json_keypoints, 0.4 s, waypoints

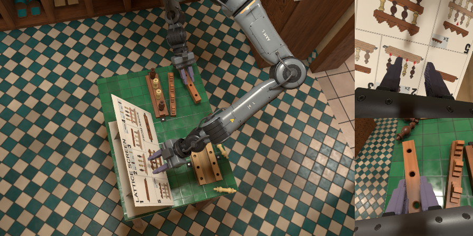R 92 232 865, 30 68 -67, 91 -40 0, 25. L 510 408 988, 63 -34 -70, 47 88 0, 43. Base. Camera 741 594 2156, -34 -20 -92, -66 75 8
{"right": {"points": [56.2, 150.9, 945.0, 71.5, 241.6, 864.7, 112.9, 223.3, 864.7]}, "left": {"points": [434.4, 448.8, 1071.3, 525.3, 436.1, 987.8, 495.4, 380.6, 987.5]}, "base": [0.0, 0.0, 0.000]}

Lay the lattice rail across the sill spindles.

{"right": {"points": [123.2, 118.0, 1008.7, 157.5, 200.8, 928.2, 174.9, 191.1, 928.2]}, "left": {"points": [434.6, 448.7, 1071.4, 525.5, 436.1, 987.9, 495.6, 380.6, 987.6]}, "base": [0.0, -0.1, 0.000]}
